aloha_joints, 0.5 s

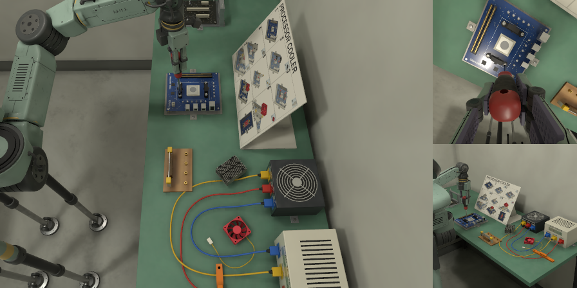R joints -90 105 74 87 -105 -107 150, 600 370 992, -1 0 -100, 47 -88 0, 31. Torso joints 610. Camera 668 -338 1745, 5 48 -87, 100 -4 3
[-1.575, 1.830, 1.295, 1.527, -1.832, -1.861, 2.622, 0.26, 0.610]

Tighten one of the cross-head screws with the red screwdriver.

[-1.575, 1.854, 1.302, 1.512, -1.857, -1.856, 2.367, 0.19, 0.611]
